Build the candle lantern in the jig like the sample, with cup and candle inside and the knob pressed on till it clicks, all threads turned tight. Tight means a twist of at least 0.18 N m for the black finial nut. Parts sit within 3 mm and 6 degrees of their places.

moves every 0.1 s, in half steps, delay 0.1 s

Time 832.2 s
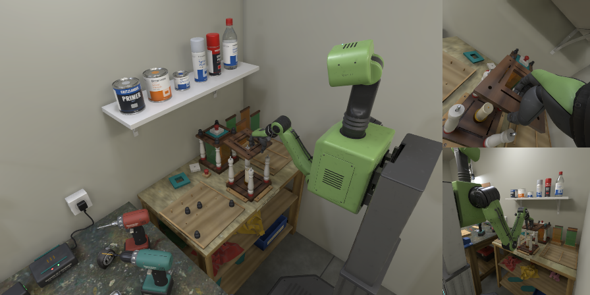C536 R533701526496599510433490573042t514519624i523576625m506576625r490538559e595706474

R499502474496496500500
R502508456494494500500
R505514448492492498500
R510518455492492494500
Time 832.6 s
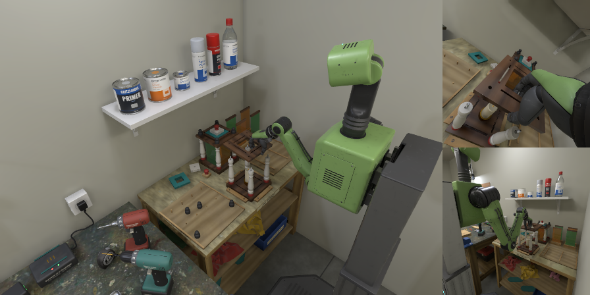C536 R533702521496600507431492572042t514519624i523576625m506576625r490538559e594707470

R509518472492494492500
R505512486
hold
hold
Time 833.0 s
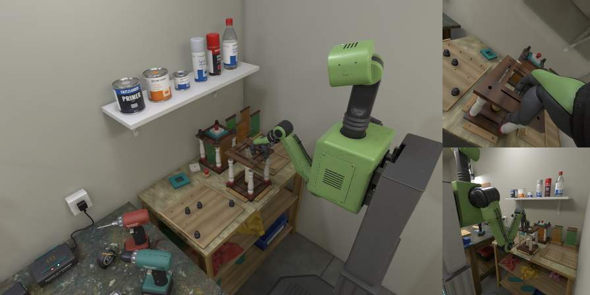C536 R535706514500600502428498569042t514519624i523576625m506576625r490538559e594708465

hold
R500498500
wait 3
R500502502
R500508502
R500510502
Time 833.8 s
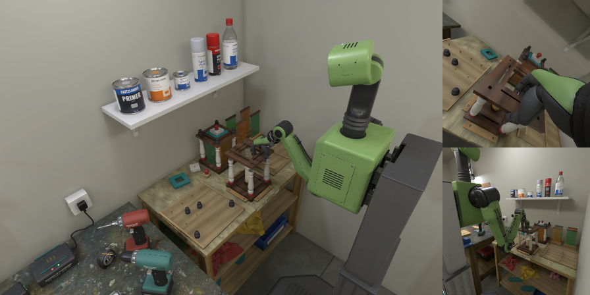C536 R535706515500600502428499569042t514519624i523576625m506576625r490538559e594708465

R500508500
R500506500
R500506500
R500506500
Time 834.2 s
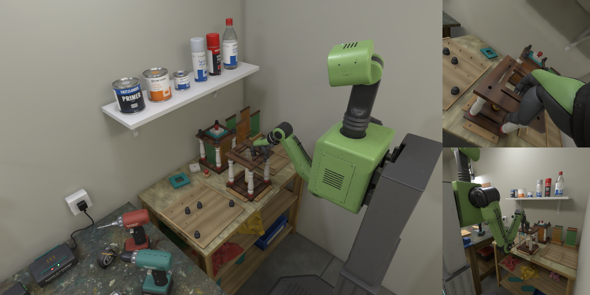C536 R534708515500600502428499569042t514519624i523576625m506576625r490538559e595709465

R500506500
R500506500
R500506498
R500504498
